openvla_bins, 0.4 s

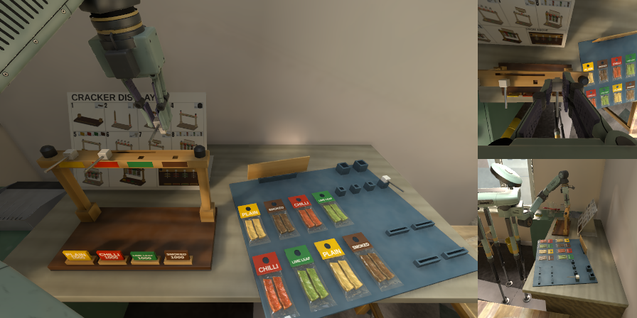R -161 -83 405, 6 69 72, 100 -7 -2, 18. Base. Head -20 36. Camera 493, 0 -81 -59

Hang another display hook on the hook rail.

93 155 137 97 125 140 17 128 128 128 128 128
